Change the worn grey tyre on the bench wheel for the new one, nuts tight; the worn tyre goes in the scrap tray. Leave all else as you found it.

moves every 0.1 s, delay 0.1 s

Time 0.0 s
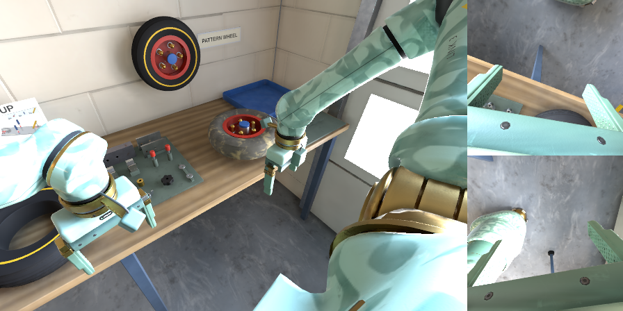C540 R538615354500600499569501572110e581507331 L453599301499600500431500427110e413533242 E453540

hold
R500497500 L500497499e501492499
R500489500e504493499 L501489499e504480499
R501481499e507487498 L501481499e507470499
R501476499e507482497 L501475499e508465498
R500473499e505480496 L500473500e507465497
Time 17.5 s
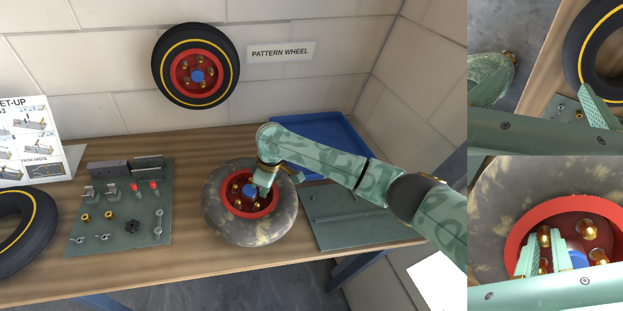C547 R527646344500600500457500410026e583583298 L357620279500600500469500595096e366540211 E491547

R501499500
R501500500500512500500
R501500500500532500500
R500500500500547500500
R500499500500554500500
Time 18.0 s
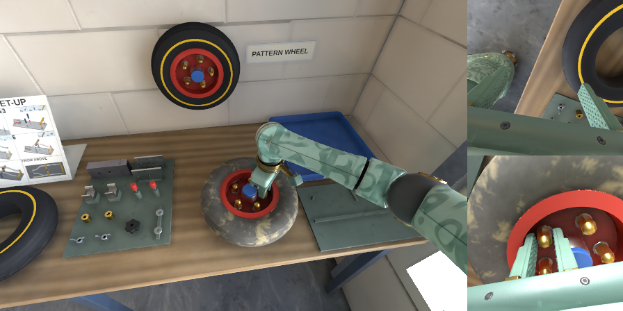C547 R527646344500600500430500428023e583583298 L357620279500600500469500595096e366540211 E491547

R500499500501557500500e499503497
R500500499501559500500
R500500499500559500500
R500499500500559500500
R500499500501559500500
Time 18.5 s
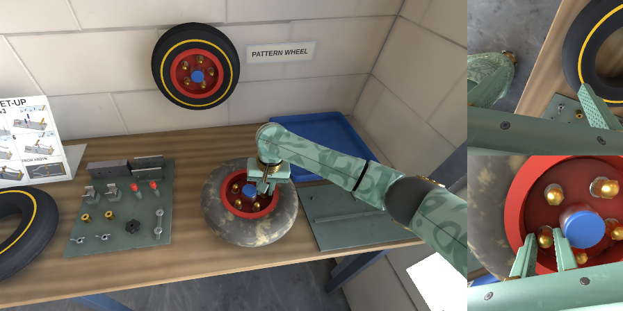C547 R527646344500600500405500530023e583584298 L357620279500600500469500595096e366540211 E491547

R500500500501558500500
R501500500500558500500
R500500499500559501500
R500500499500559501500
R500500500500558500500
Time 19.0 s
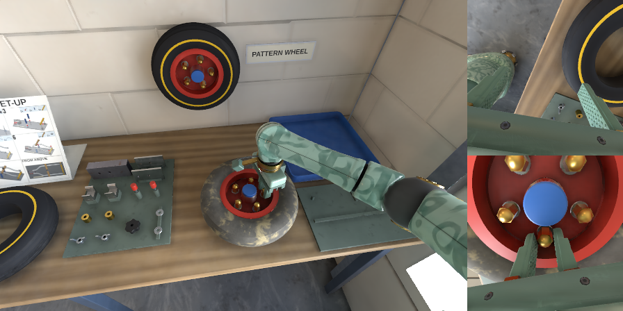C547 R527646344500600500485500599023e583585297 L357620279500600500469500595096e366540211 E491547

R500499500500559500500
R500499500500559500500
R501500499500559500500
R500500499500559500500
R500499500501558500500
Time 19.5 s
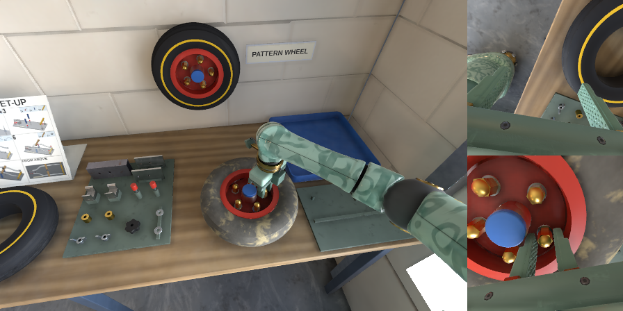C547 R527646344500600500583500556023e582585297 L357620279500600500469500595096e366540211 E491547

R500499500501558500500e498505497
R500500500500559501500
R500500500500559501500
R501500500500557500500
R501500500500553500500
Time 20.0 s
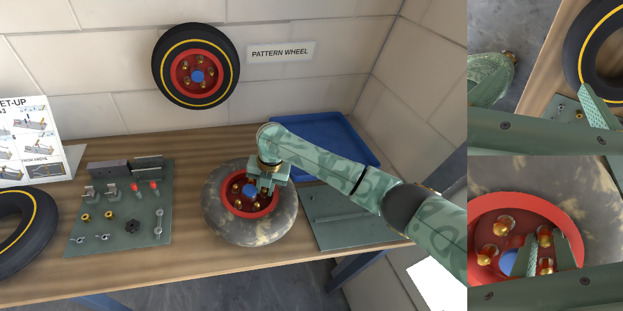C547 R527646344500600500581500442023e581587296 L357620279500600500469500595096e366540211 E491547

R500499499501539500500
R500499499501518500500
R501500500500504500489
hold
hold
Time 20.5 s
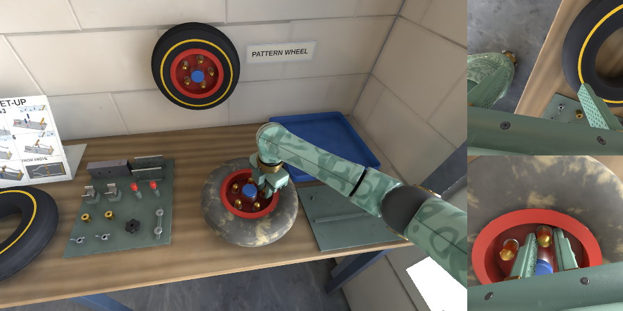C547 R527646344500600500556500417016e582587295 L357620279500600500469500595096e366540211 E491547

hold
R500499499500489500500
R500499499500469500495
R500499499500453500500
R500499499500445500500
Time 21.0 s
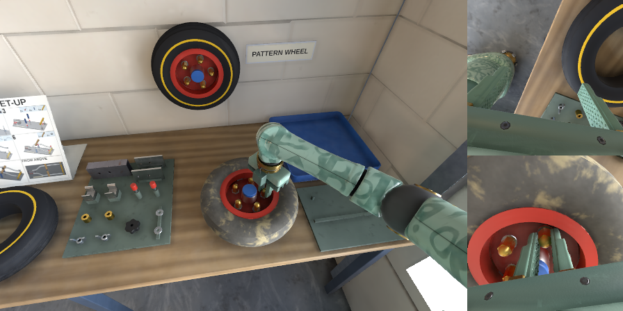C547 R527646344500600500579500439017e582587296 L357620279500600500469500595096e366540211 E491547

R500499499500442499500
R500499499500441499500
R500499499499441499500
R500499499499441499500
R500499499499442499500
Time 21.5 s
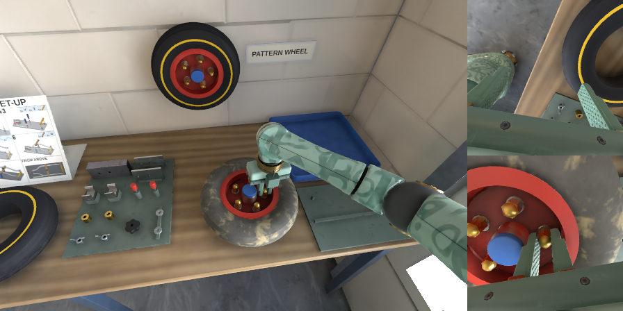C547 R527646344500600500585500553017e583585296 L357620279500600500469500595096e366540211 E491547

R500499499500441500500
R500499499500441500500
R500499499500441499500
R500499500500442499500
R500499500499442499500
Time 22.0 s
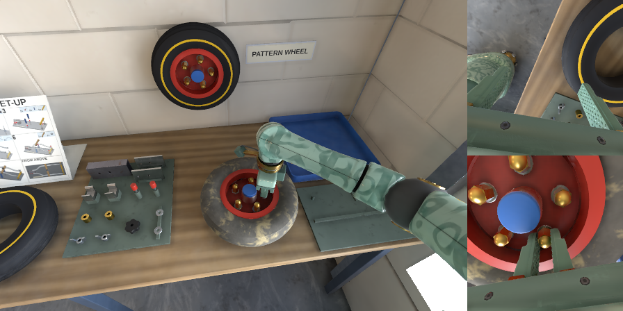C547 R527646344500600500490500599017e583584297 L357620279500600500469500595096e366540211 E491547

R501499500500441499500
R500499500500441500500
R500499500500441500500
R500499500500441500500
R500499500500441500500
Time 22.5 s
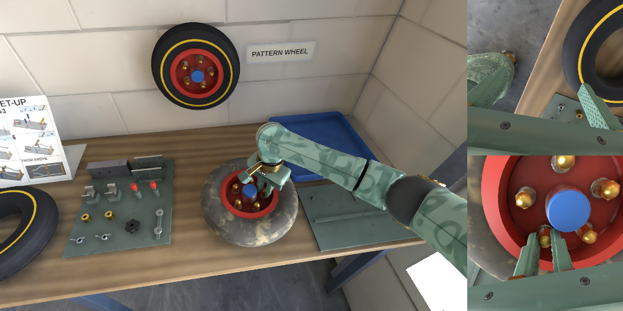C547 R527646344500600500410500544017e583583298 L357620279500600500469500595096e366540211 E491547

R500499500500442499500
R500499500500442499500
R500499500500441499500e499501499
R500499500500443500500
R500499500499447500500
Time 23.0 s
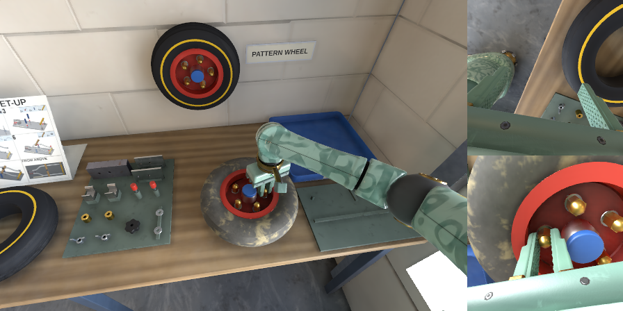C547 R527646344500600500428500431017e583583298 L357620279500600500469500595096e366540211 E491547

R500499500500461500500
R500499500500482500500
hold
hold
R500499500500500500510
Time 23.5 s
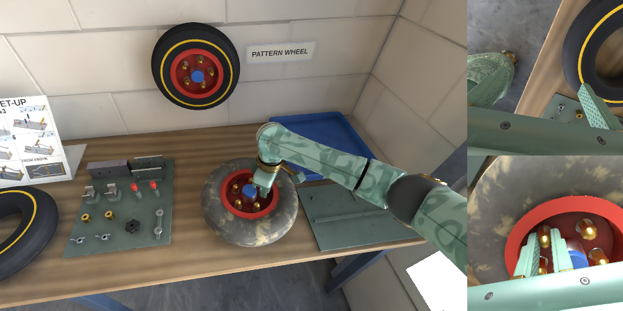C547 R527646344500600500456500410017e583583298 L357620279500600500469500595096e366540211 E491547

R500499500500500500507
hold
hold
R500500499500504500500
R500500499500521500500
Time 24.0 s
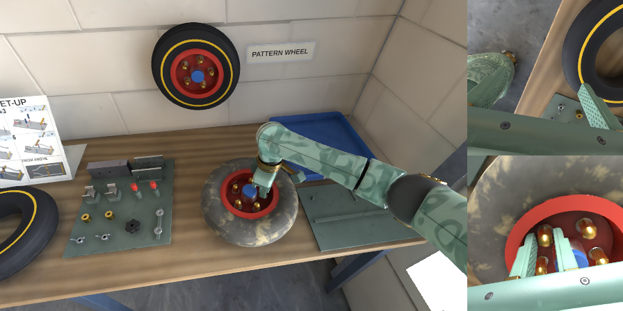C547 R527645344500600500454500411024e583583298 L357620279500600500469500595096e366540211 E491547

R500500500500540500500
R500500500500552500500
R500499500500557500500
R500499500500558500500
R500500500501558500500
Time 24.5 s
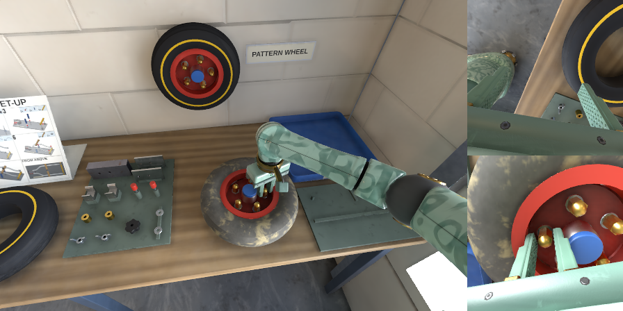C547 R527645344500600500403500475024e583583298 L357620279500600500469500595096e366540211 E491547

R500500499501559500500
R501499499500559500500
R500499501500558500500
R500500501500559500500
R500500500501559500500e499504497
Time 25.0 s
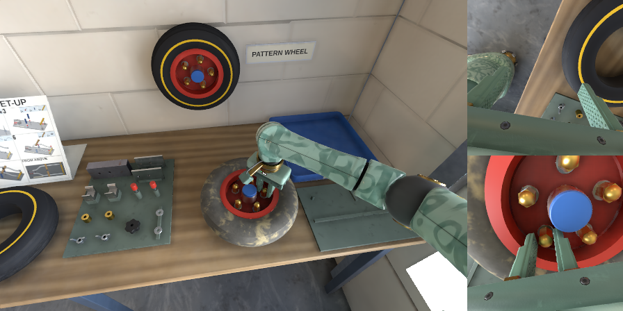C547 R527646344500600500444500583024e583584298 L357620279500600500469500595096e366540211 E491547

R500499499501558500500
R500499499500558500500
R500500499500559501500
R500500499500559501500
R500500500500558500500
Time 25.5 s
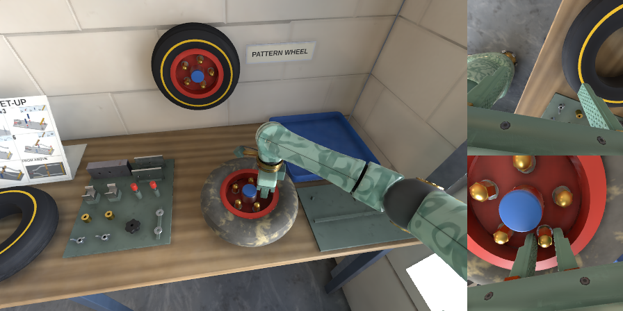C547 R527645344500600500550500587024e583585297 L357620279500600500469500595096e366540211 E491547

R500500500500559500500
R500500500500559500500
R500499500500558500500
R500499500501558500500
R501500499501559500500
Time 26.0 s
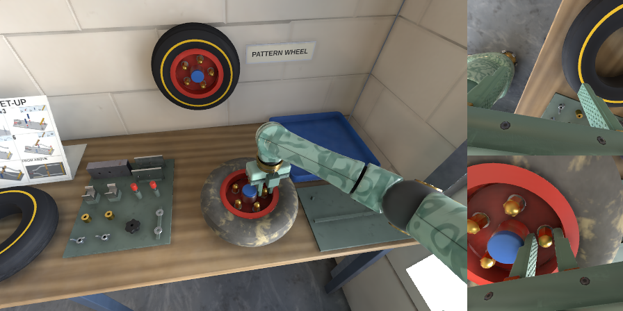C547 R527646344500600500600500493024e582586296 L357620279500600500469500595096e366540211 E491547

R501500499500558501500
R500499500500555501500
R500500500500548500500
R500500500500529500500
R500500500501510500489
